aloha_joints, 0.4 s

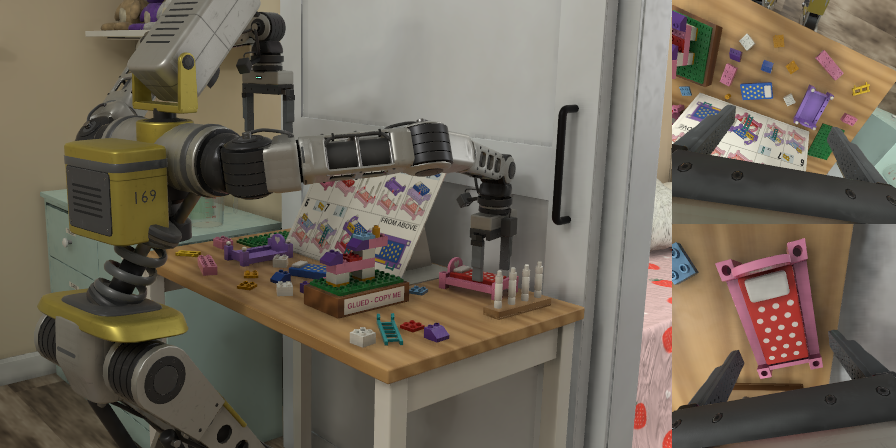R joints 99 42 -119 56 -71 75 -83, 561 -380 50, 0 0 -100, 100 5 0, 102. L joints 130 23 -92 99 -51 98 -102, 338 48 323, 0 0 -100, 0 100 0, 110. Torso joints 305. Base. Camera -848 -1238 498, 72 66 -21, 68 -74 1
[2.275, 0.408, -1.599, 1.733, -0.889, 1.707, -1.778, 1.00, 1.727, 0.734, -2.075, 0.975, -1.240, 1.313, -1.457, 0.93, 0.305, 0.000, 0.000, 0.000]

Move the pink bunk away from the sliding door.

[2.275, 0.408, -1.599, 1.733, -0.889, 1.707, -1.778, 1.00, 1.673, 0.725, -2.072, 0.957, -1.245, 1.268, -1.463, 0.93, 0.305, 0.000, 0.000, 0.000]
